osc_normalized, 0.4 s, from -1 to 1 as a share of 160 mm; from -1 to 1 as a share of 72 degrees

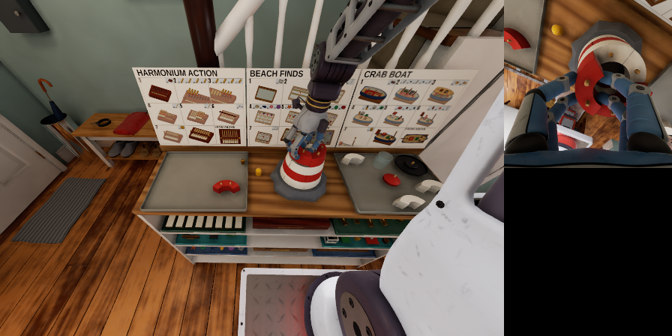R 701 43 171, -3 8 -100, 46 -88 -9, 28, tips 19 -21 146, 18 23 146, -18 22 146, -18 -22 145. Base. Camera 292 191 552, 66 1 -76, 2 -100 0

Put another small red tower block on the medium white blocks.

[-0.001, 0.001, -0.048, 0.000, 0.000, 0.000, 0.78, 0.000, 0.000, 0.000, 0.000, 0.000, 0.000, 0.000, 0.000, 0.000, 0.000, 0.000, 0.000, 0.000, 0.000, 0.000]
